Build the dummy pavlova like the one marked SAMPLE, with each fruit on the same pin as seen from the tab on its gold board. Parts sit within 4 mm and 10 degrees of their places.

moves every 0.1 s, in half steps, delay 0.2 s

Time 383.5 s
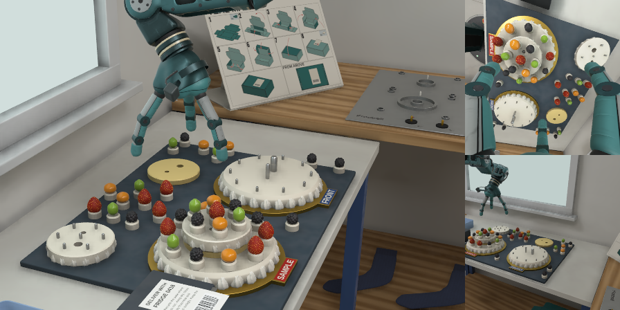C524 R480613526500600500419500559148t500416653i573542653m427542653e527535525

hold
R499500503
R498502508503506501500
R495506519508512502500
R489506534514520504500
R488510548518530504500
R487512562521540504500
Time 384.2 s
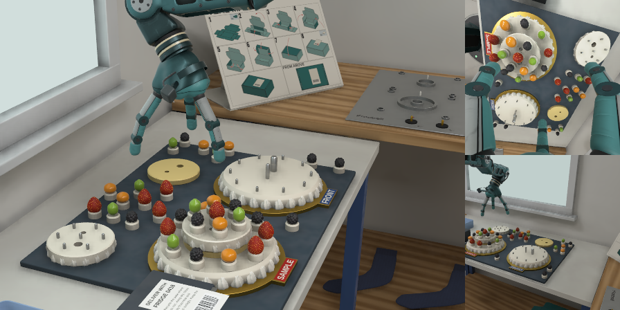C524 R479614529499600504423497564148t500416653i573542653m427542653e527535526

R489514573524548505500
R489512582527556508500
R492510587527564508500e517530525
R499508591528572509500e517542530
R506510591527580510500e521546529
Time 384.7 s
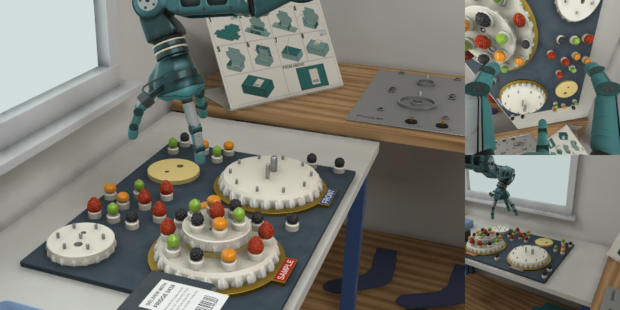C524 R476617547501597525455478587148t500416653i573542653m427542653e530541531

R510508591523584512500
R517508587520588514500
R520506580516592516500
R522506571511592519500
R521504562506592519500
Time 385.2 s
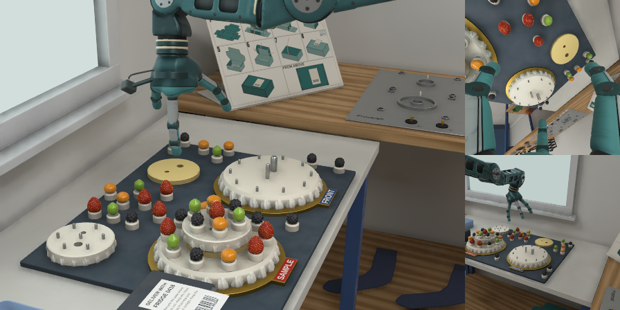C524 R479619571516591538526459587148t500416653i573542653m427542653e535551539

R520506555503590521500
R516504548499586523500
R514504540494582526500
R508500535492576527500
R506500531492568527500
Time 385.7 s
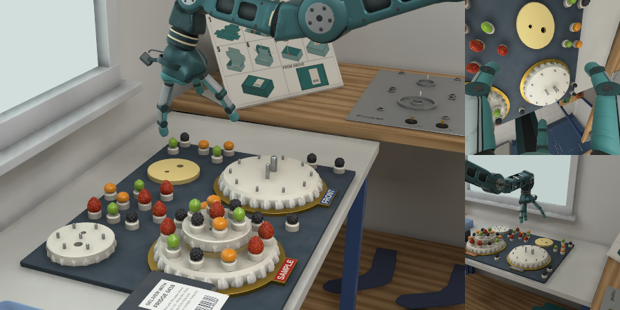C524 R485620586523595521590471533148t500416653i573542653m427542653e545563547

R501496527492560526500
R499496523491552524500
R496494521491544524500
R497494515493534520500
R498494513495526515500
